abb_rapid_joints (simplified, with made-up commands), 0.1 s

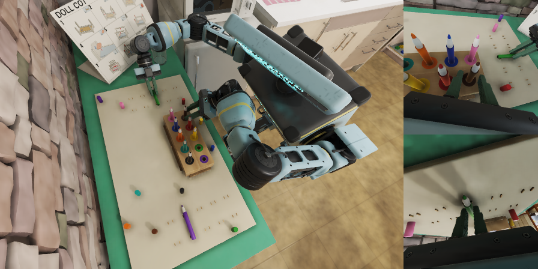R joints 123 66 -84 86 126 -80 106, 552 -337 30, -1 64 -77, -100 -1 1, 13. L joints 144 -3 -96 115 53 -85 104, 459 -133 87, 72 -26 -65, -34 -94 1, 33. Torso joints 235. Base. Camera 640 279 719, -27 -41 -87, -91 39 10
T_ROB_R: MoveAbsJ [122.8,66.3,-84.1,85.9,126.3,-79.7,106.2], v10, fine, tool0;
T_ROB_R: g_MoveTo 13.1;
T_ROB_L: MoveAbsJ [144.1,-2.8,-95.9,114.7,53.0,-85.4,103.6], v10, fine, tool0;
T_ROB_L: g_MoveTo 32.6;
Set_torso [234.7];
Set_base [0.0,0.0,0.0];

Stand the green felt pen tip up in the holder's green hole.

T_ROB_R: g_MoveTo 0.0;
T_ROB_L: MoveAbsJ [144.1,-2.7,-95.8,114.7,53.0,-85.5,103.5], v10, fine, tool0;
Set_base [-0.1,0.1,0.0];
